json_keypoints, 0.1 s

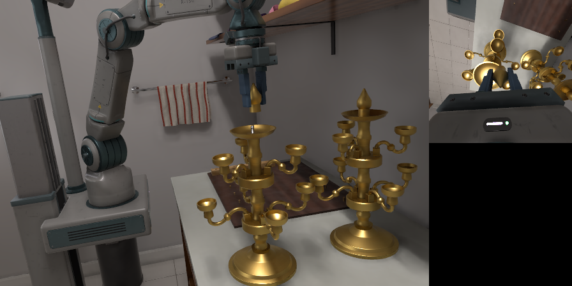R 446 -350 385, 1 1 -100, 94 33 1, 31. Base. Camera 209 -1083 479, 18 96 -23, 97 -21 -10
{"arm": {"points": [444.9, -350.6, 504.9, 421.8, -358.2, 384.7, 470.1, -341.4, 385.2]}, "base": [0.0, 0.0, 0.000]}

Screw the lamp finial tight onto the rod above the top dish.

{"arm": {"points": [419.6, -379.3, 507.1, 401.1, -385.9, 386.9, 439.1, -370.6, 387.2]}}
